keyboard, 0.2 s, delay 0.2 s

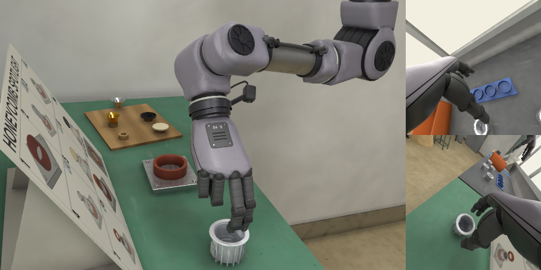R 58 353 483, 0 100 0, 33 0 -95, 70, tips 15 4 125, 24 89 126, 5 89 125, -11 40 66, -27 38 60. L 163 182 -132, 0 100 0, 84 0 55, 96, tips 15 12 123, 26 -105 124, 5 -106 125, -16 -106 122, -40 -102 103. Base. Camera 437, 3 43 90, 100 -6 0

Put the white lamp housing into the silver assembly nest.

R> d1 s1 q1
